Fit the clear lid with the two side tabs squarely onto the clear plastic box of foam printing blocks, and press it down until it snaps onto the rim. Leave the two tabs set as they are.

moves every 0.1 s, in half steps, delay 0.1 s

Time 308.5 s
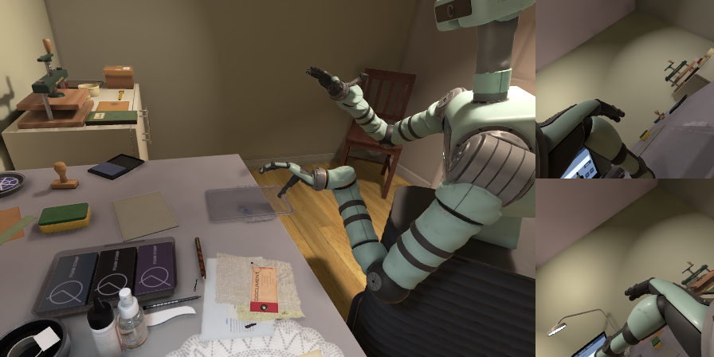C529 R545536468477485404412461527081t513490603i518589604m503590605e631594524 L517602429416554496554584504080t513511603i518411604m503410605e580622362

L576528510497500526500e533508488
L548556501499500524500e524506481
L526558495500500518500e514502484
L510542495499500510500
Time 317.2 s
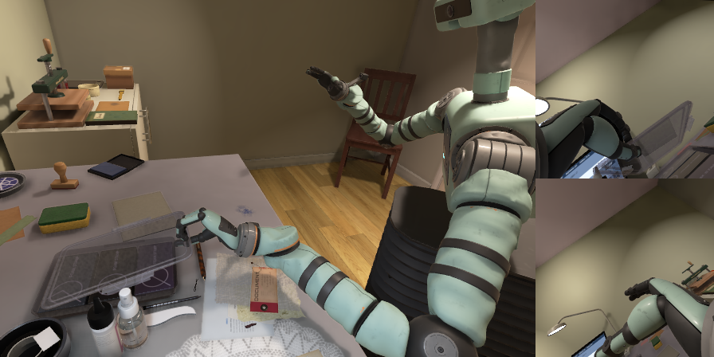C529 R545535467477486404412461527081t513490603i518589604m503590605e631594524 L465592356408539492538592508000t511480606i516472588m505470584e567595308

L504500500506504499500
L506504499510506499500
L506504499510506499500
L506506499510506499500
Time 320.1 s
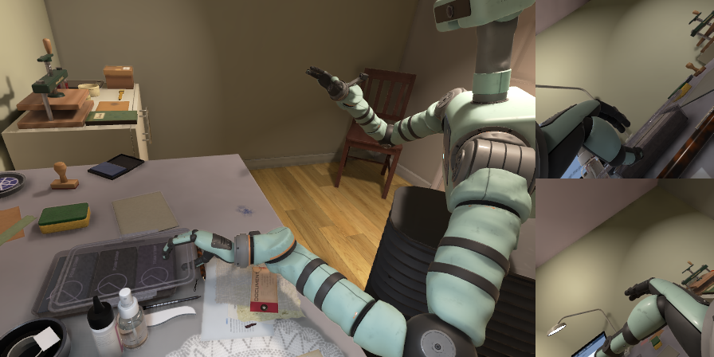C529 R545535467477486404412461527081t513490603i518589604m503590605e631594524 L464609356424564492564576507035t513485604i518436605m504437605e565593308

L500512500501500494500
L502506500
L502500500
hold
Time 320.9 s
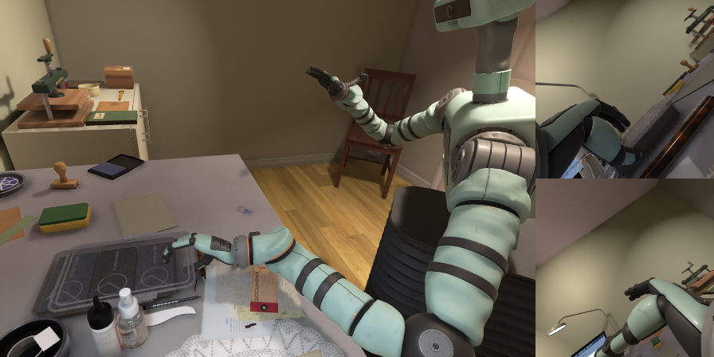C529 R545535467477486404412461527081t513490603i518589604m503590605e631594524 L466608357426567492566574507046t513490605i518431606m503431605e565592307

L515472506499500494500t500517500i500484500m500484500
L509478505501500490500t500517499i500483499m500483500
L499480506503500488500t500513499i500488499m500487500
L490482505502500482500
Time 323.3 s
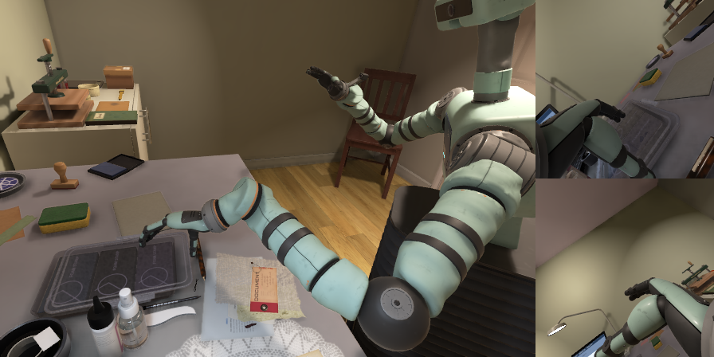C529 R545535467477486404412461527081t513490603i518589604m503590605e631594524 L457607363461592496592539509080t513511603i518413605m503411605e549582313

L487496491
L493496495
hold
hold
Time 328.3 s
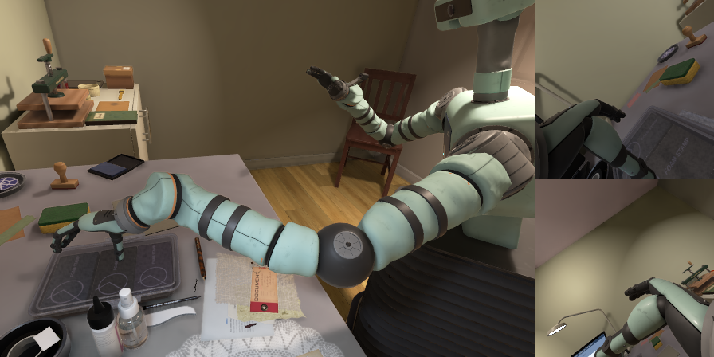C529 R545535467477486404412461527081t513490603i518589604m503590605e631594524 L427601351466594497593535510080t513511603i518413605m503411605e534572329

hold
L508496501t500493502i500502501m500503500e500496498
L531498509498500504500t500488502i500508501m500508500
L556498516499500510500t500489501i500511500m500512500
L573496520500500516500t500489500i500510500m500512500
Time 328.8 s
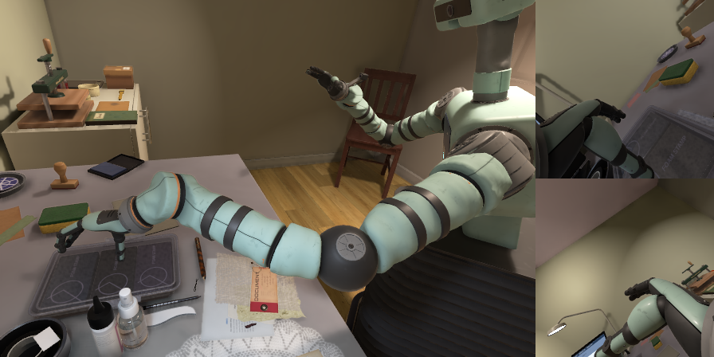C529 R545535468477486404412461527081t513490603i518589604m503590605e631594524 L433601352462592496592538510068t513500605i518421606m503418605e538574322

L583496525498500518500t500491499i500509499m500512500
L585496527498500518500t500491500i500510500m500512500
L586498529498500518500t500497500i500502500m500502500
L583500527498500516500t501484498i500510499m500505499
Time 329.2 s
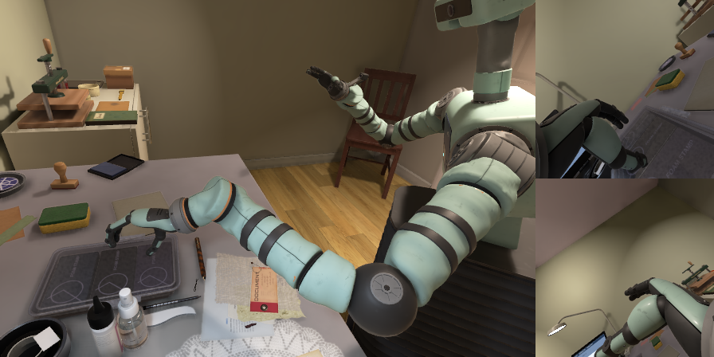C529 R545535467477486404412461527081t513490603i518589604m503590605e631594524 L451600358449586494585551509047t513491605i518431606m503431605e549581313

L575504524498500514500t500497500i500503500m500503500e538532484
L552518516499500510500t500496500i500504500m500503500e529528493
L529534509501500506500t499504500i500499500m500502500e520526502
L514538502i500499500m500501500
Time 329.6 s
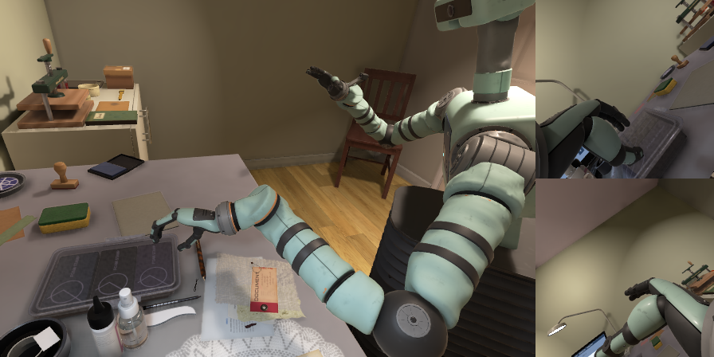C529 R545535467477486404412461527081t513490603i518589604m503590605e631594524 L462604362443582494581558509037t513485605i518436605m504434605e556588310

L506534501
L498520498
L489506495
L483500492
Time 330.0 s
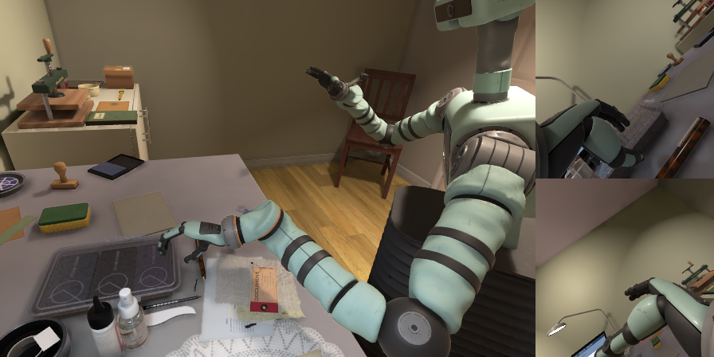C529 R545535467477486404412461527081t513490603i518589604m503590605e631594524 L461610361442581494581558509040t513487604i518435605m504435605e557590311

L483498492
hold
L500496500
hold
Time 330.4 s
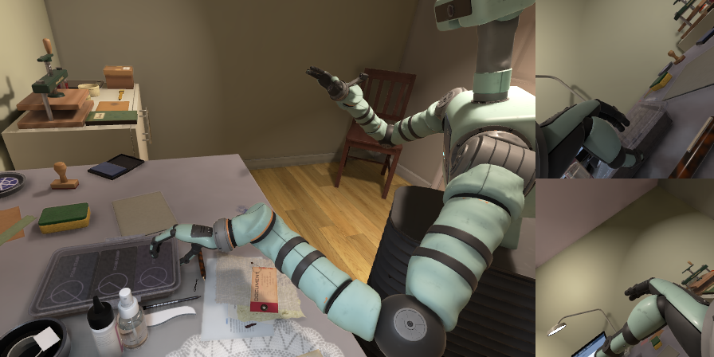C529 R545535467477486404412461527081t513490603i518589604m503590605e631594524 L459611360442581494581558509040t513487604i518435605m504435605e556589312

hold
L502492500
L500488500
L500486500
L502484500t500499500
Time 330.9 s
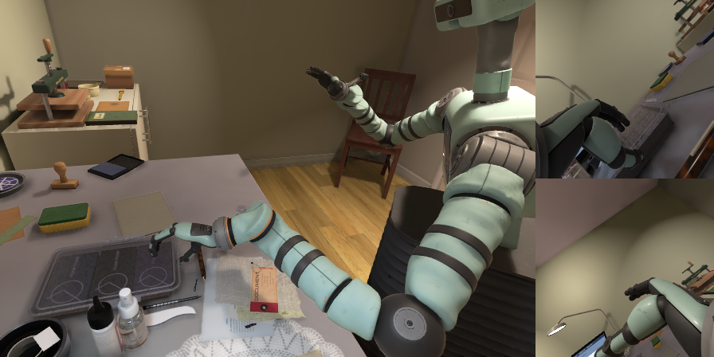C529 R545535467477486404412461527081t513490603i518589604m503590605e631594524 L458609360442581494581558509040t513488604i518435605m504435605e556589312

hold
hold
hold
L502500500
L502504500t500498501
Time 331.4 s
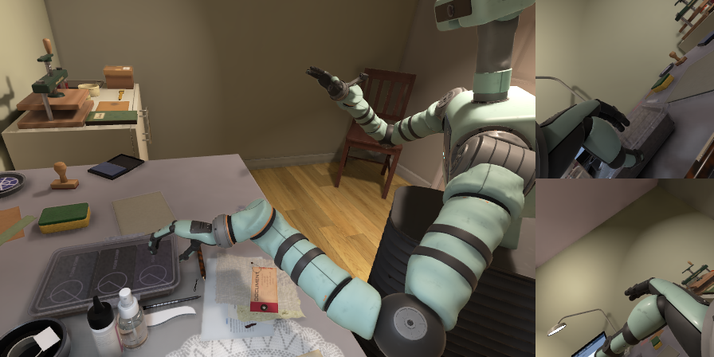C529 R545535467477486404412461527081t513490603i518589604m503590605e631594524 L458608360442581494581558509040t513488604i518435605m504435605e556589312

L502506500
L504506502
L517500504
L531494509t500500499
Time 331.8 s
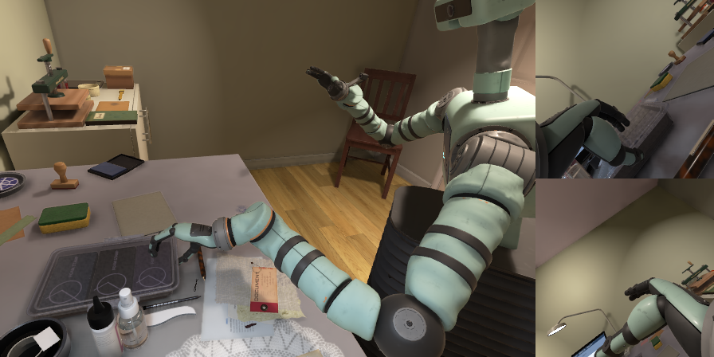C529 R545535467477486404412461527081t513490603i518589604m503590605e631594524 L459610360442581494581558509039t513486605i518435605m504435605e557590312

L533480508e507498493
L529464509e501490492
L529444509t500501500e497488492
L529426509e493486493
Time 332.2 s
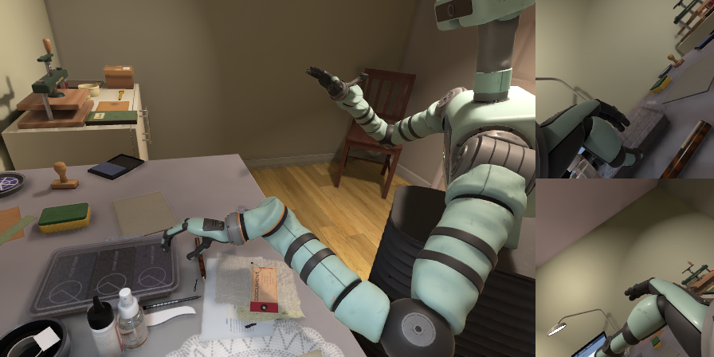C529 R545535467477486404412461527081t513490603i518589604m503590605e631594524 L465605362442581494581558509039t513486604i518435605m504435605e558588309

L529420509e489484495
L529426509e488486499
L523442508
L515460504
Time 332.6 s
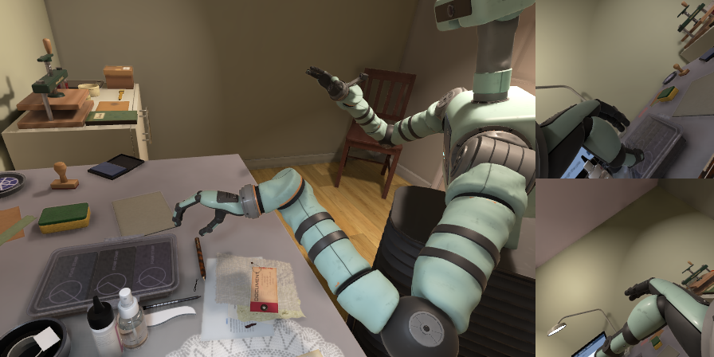C529 R545535468477486404412461527081t513490603i518589604m503590605e631594524 L472588364442581494581558509039t513487604i518435605m504435605e556585308

L508480501
L504492500
hold
hold
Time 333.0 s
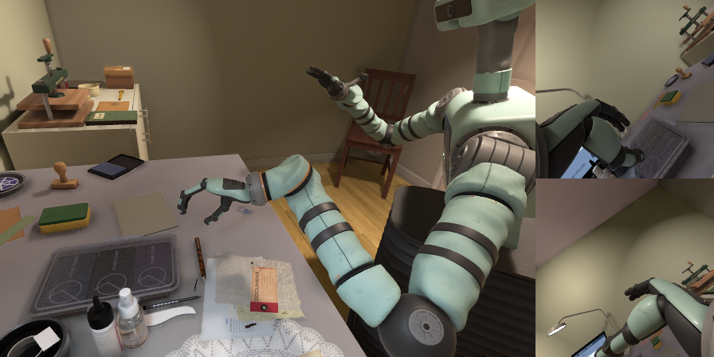C529 R545535467477486404412461527081t513490603i518589604m503590605e631594524 L473586365442581494581558509039t513487604i518435605m504435605e556585308

hold
hold
hold
hold
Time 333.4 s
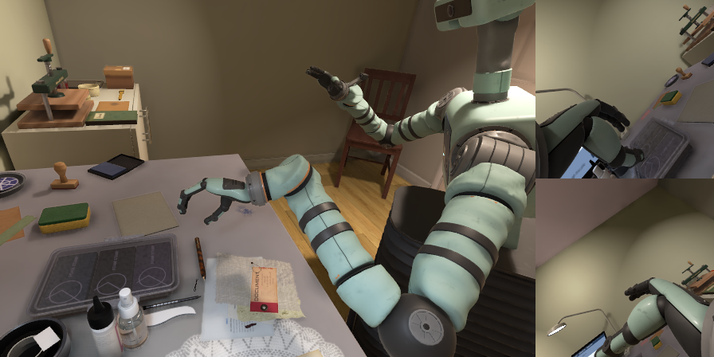C529 R545535467477486404412461527081t513490603i518589604m503590605e631594524 L473586365442581494581558509039t513487604i518435605m504435605e556585309

hold
hold
hold
hold
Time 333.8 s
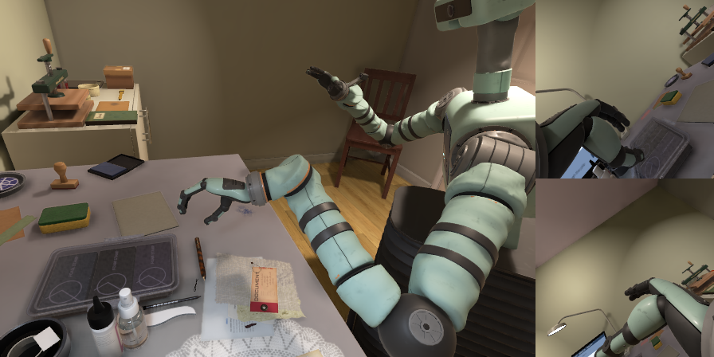C529 R545535467477486404412461527081t513490603i518589604m503590605e631594524 L473586365442581494581558509039t513487604i518435605m504435605e556585309

done
